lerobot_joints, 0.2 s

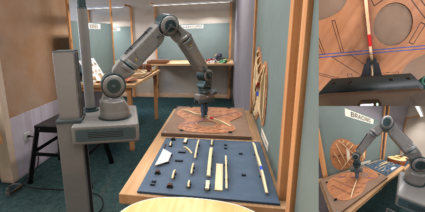R joints -6 40 12 106 -13 36 -90, 541 133 40, 0 0 -100, -89 -45 0, 7. Torso joints 565. Base. Camera 134 -1399 482, 10 97 -24, 99 -11 -3
{"j1.pos": -6.0, "j2.pos": 39.6, "j3.pos": 12.4, "j4.pos": 105.9, "j5.pos": -13.3, "j6.pos": 36.2, "j7.pos": -90.3, "grip.pos": 6, "t1.pos": 565.0, "forward.pos": 0.0, "left.pos": 0.0, "turn_left.pos": 0.0}

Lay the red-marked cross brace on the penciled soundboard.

{"j1.pos": -5.9, "j2.pos": 39.8, "j3.pos": 12.3, "j4.pos": 106.1, "j5.pos": -13.4, "j6.pos": 35.6, "j7.pos": -90.3, "grip.pos": 18, "t1.pos": 564.5, "forward.pos": 0.0, "left.pos": 0.0, "turn_left.pos": 0.0}
